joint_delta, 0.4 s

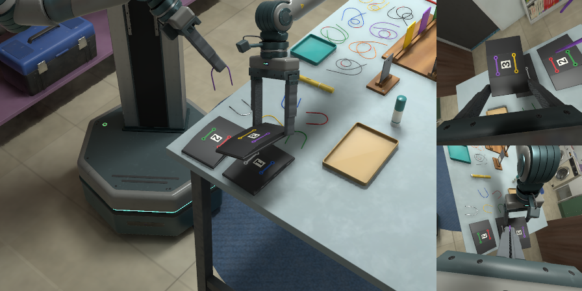R joints 64 -2 -74 96 -125 68 -35, 527 298 254, 14 64 -76, 78 40 49, 2. L joints 27 66 -44 117 39 -65 -2, 593 431 126, 54 3 -84, -64 -64 -43, 104. Torso joints 825. Camera 1683 378 1159, -70 -5 -71, -6 100 -1

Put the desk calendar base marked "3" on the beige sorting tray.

R497488496462500481478498 L493541480623483488437490
